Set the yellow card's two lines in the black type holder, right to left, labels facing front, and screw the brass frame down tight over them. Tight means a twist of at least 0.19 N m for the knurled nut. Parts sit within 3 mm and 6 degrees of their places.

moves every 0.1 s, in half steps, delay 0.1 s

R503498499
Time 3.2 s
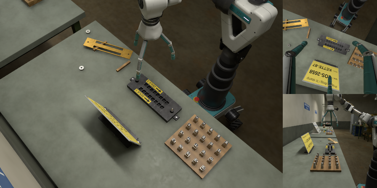C559 R511703418500600500556500417175t500404700i583548700m417548700e505644509

R510500489500506500500t500506500i495497500m505497500
R517504475500512500500t500512500i490494500m510494500
R530510452500524500500t500512500i490494500m510494500
R541516431500534500500t500511500i491495500m509495500
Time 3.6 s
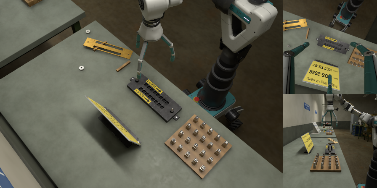C559 R513704416500600500553500415160t500414700i575543700m425543700e506644507

R548520417500542500500t500511500i490495500m510495500e525486423
R553522410500546500500t500511500i491495500m509495500
R554522409499546502500t500511500i491495500m509495500
R554522409499546502500t500511500i491494500m509494500
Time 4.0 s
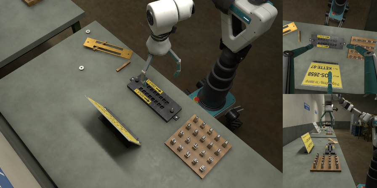C559 R520707403501600500532500405132t500429700i563536700m437536700e509642496

R552522408499546502500t500511500i491494500m509494500
R551522409500546500500t500511500i490494500m510494500e543498414
R551522409500546500500t500511500i490495500m510495500e547500414
R553522410498546499500t500511500i490495500m510495500e551502416
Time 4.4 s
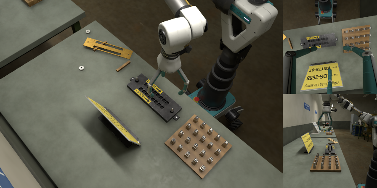C559 R528711388500600501506501400102t500444700i551529700m449529700e516641481

R551520416497544501500t500512500i490494500m510494500
R545520422497540501500t500512500i490494500m510494500
R538514436499534502500t500512500i490494500m510494500
R531510451500526500500t500512500i489494500m511494500
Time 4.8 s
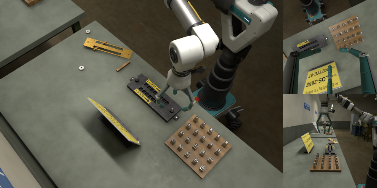C559 R536715373500600500479500402068t500462700i536521700m464521700e526642464

R520506468500516500500t500513500i489494500m511494500
Rt500513500i489494500m511494500
Rt500513500i489493500m511493500
Rt500506500i490494500m510494500
